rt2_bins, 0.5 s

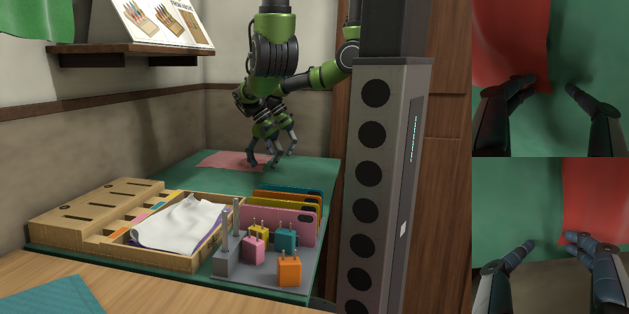R 333 -213 26, 5 2 -100, 94 34 5, 47, tips 0 -34 146, 12 30 147, -12 32 147. L 281 -30 26, 5 2 -100, -94 -35 -5, 45, tips 0 32 145, 12 -31 147, -12 -31 146. Base. Camera -388 947 350, 61 -75 -25, -78 -63 -1

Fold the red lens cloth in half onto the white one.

0 186 148 132 130 123 128 163 128 128 128 128 128 128 128 127 128 179 146 133 130 124 128 163 128 128 128 128 128 128 128 128 128 128 128 128
